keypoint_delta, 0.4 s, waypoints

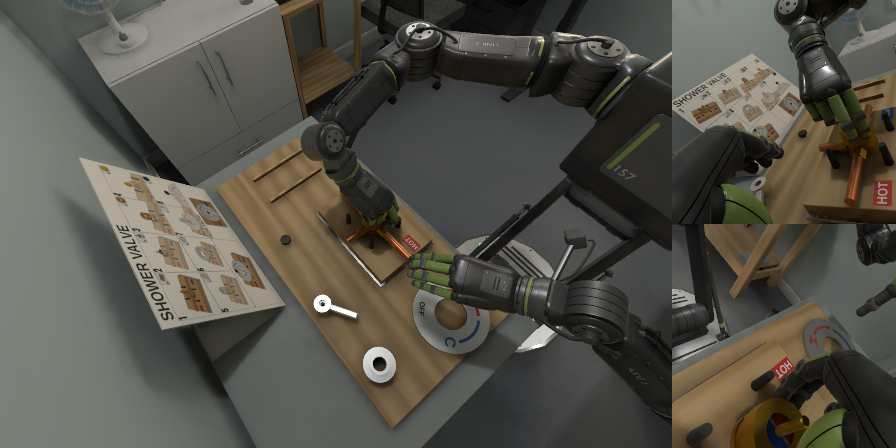R 45 626 352, 0 100 1, 85 0 -52, 50, tips 15 14 124, 24 79 125, 7 79 125, -10 40 64, -21 39 58. L 163 571 190, -32 89 31, 88 41 -26, 96, tips 15 12 123, 21 -106 124, 4 -106 125, -13 -107 122, -28 -104 102. Camera 720, -6 88 46, 100 7 0

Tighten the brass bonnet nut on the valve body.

R500501501549499516451499483t502522496i499487498m499487497r500500496l501501497 L500500500
